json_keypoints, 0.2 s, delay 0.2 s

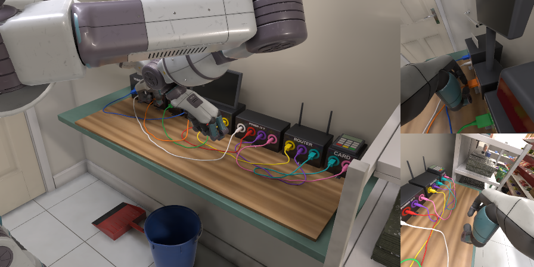R 544 -244 148, 28 -3 -96, -5 -100 2, 13, tips 24 35 133, 26 82 135, 9 54 93. L 730 208 52, 33 5 -94, 12 -99 -1, 0, tips 24 -45 133, 26 -76 136, 9 -54 93. Base. Camera -223 -839 730, 66 55 -51, 64 -77 0
{"right": {"points": [511.0, -240.4, 263.5, 544.8, -227.6, 147.9, 543.3, -260.3, 148.5], "thumb": [23.7, 34.9, 133.4], "index": [25.7, 81.6, 135.3], "middle": [8.8, 54.4, 92.8]}, "left": {"points": [691.2, 201.5, 164.9, 731.5, 197.7, 51.5, 729.2, 217.5, 51.7], "thumb": [23.7, -44.9, 133.4], "index": [26.4, -76.1, 135.8], "middle": [8.8, -54.2, 92.6]}, "base": [0.0, 0.0, 0.000]}

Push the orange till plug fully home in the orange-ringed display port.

{"right": {"points": [511.2, -240.3, 263.7, 544.9, -227.3, 148.1, 543.4, -260.4, 148.6], "thumb": [23.8, 35.0, 133.4], "index": [25.3, 82.0, 135.6], "middle": [8.8, 54.5, 93.0]}, "left": {"points": [691.4, 201.7, 164.7, 731.7, 197.9, 51.3, 729.3, 217.9, 51.5], "thumb": [25.7, -52.9, 128.4], "index": [28.5, -65.0, 130.2], "middle": [8.8, -53.7, 87.7]}}
